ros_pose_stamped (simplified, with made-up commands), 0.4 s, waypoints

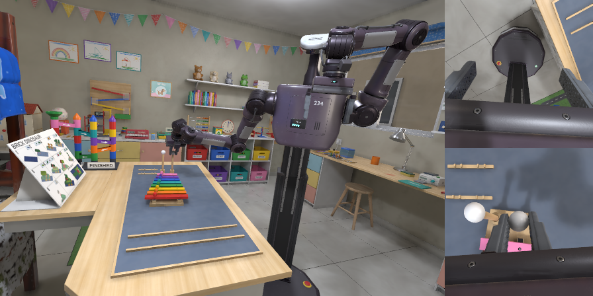R -15 -694 165, -39 -34 -85, -65 76 -1, 24. L 375 31 471, 0 0 -100, 0 -100 0, 110. Base. Camera 1135 -108 484, -95 -24 -20, -26 96 10
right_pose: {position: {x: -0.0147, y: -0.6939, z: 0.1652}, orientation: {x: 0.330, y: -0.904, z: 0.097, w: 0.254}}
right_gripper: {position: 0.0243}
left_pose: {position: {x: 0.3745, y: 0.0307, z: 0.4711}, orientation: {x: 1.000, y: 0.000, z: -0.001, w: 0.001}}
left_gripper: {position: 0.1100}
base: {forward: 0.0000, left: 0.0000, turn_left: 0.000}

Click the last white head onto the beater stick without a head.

right_pose: {position: {x: -0.0177, y: -0.6943, z: 0.1603}, orientation: {x: 0.327, y: -0.909, z: 0.085, w: 0.244}}
right_gripper: {position: 0.0002}
left_pose: {position: {x: 0.3745, y: 0.0286, z: 0.4717}, orientation: {x: 1.000, y: 0.000, z: -0.001, w: 0.000}}
base: {forward: -0.0002, left: -0.0001, turn_left: 0.000}
